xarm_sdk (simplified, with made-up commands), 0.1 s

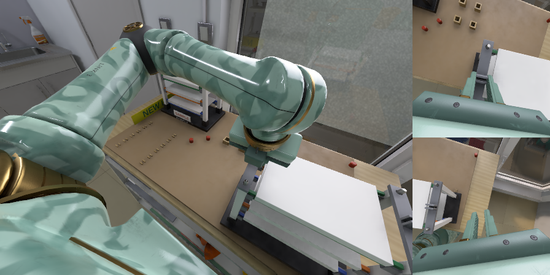R 402 -352 351, 42 0 -91, 43 -88 19, 15. L 370 73 272, 35 2 -94, 7 -100 0, 23. Base. Head 34 45. Camera 122 46 560, 58 40 -71, 57 -82 0
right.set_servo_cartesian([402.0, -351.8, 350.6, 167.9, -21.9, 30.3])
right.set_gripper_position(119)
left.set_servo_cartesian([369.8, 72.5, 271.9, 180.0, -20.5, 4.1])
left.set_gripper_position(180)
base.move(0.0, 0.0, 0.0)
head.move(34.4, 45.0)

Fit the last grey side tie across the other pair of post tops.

left.set_servo_cartesian([369.3, 71.8, 270.6, 179.9, -20.5, 4.1])
left.set_gripper_position(257)
